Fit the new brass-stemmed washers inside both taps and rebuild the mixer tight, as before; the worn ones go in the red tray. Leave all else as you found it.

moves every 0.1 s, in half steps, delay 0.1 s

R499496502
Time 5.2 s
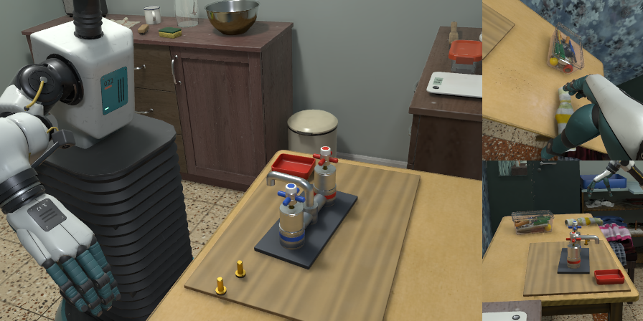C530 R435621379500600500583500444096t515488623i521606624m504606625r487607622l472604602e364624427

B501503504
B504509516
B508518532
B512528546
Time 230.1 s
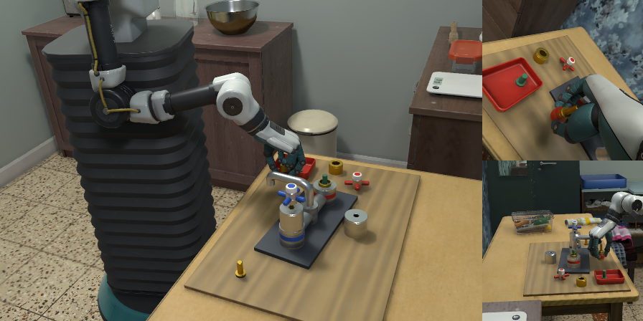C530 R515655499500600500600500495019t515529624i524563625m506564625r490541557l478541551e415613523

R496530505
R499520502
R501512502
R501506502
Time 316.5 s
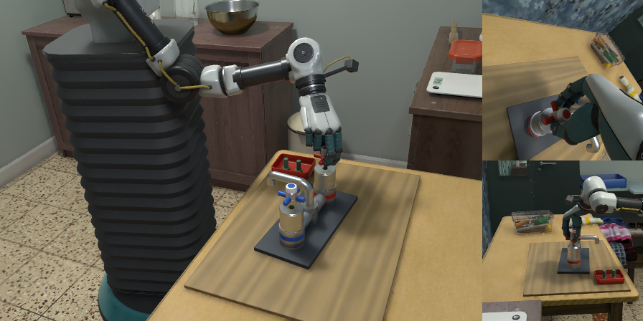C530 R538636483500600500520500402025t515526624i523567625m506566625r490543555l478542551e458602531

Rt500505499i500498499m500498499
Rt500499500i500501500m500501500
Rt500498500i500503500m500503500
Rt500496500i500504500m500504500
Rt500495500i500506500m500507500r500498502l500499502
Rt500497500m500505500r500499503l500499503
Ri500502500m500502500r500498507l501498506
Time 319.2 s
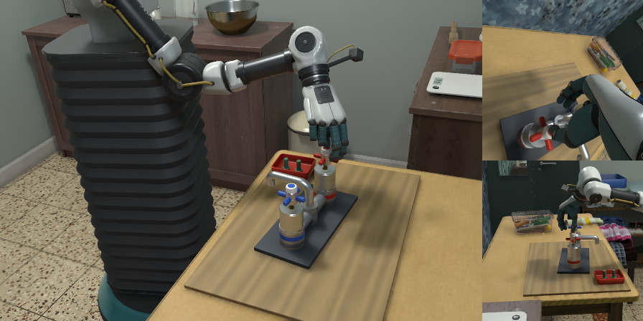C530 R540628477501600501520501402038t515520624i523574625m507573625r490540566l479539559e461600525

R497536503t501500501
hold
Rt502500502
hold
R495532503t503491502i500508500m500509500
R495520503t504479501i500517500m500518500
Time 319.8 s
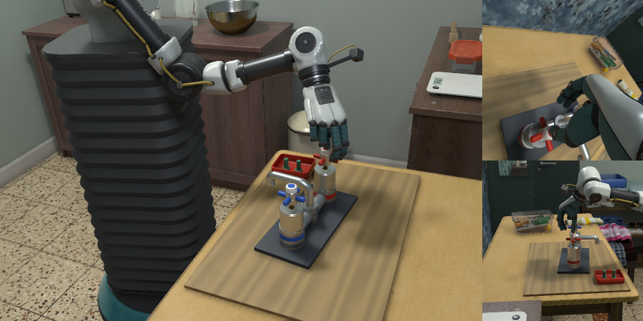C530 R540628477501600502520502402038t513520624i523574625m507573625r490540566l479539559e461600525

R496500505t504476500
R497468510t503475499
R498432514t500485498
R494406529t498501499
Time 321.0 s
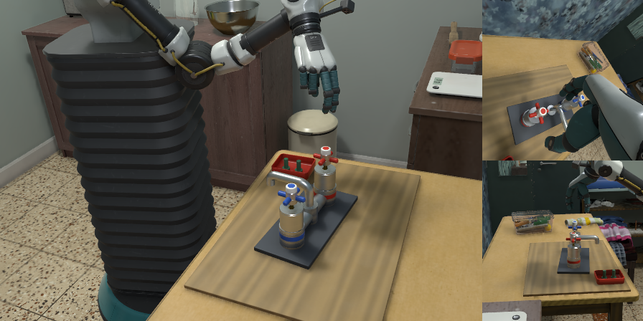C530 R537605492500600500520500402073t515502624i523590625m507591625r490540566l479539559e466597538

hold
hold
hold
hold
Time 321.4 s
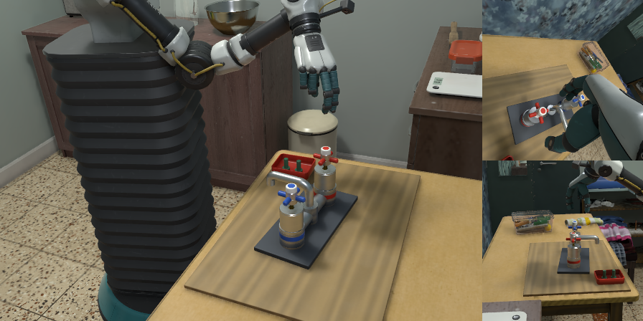C530 R537605492500600500520500402073t515502624i523590625m507591625r490540566l479539559e466597538

hold
hold
hold
hold
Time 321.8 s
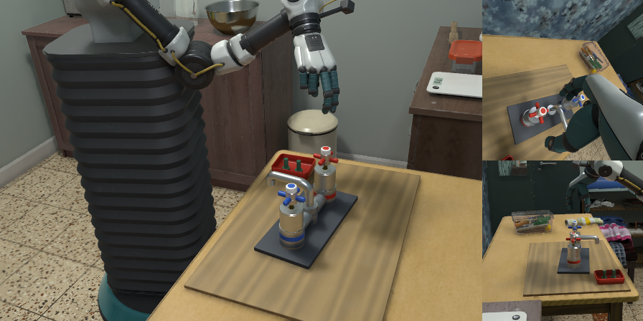C530 R537605492500600500520500402073t515502624i523590625m507591625r490540566l479539559e466597538

done
